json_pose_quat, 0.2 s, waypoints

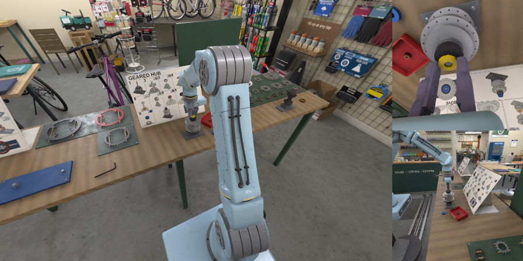R 581 -73 145, -1 1 -100, 0 100 1, 22. Camera 14 151 641, 65 -29 -71, -41 -91 0
{"arm": {"position": [0.581, -0.073, 0.145], "rotation": [0.003, 0.002, -1.000, -0.003], "gripper": 0.022}}

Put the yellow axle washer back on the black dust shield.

{"arm": {"position": [0.581, -0.073, 0.138], "rotation": [0.003, 0.004, -1.000, -0.004], "gripper": 0.000}}
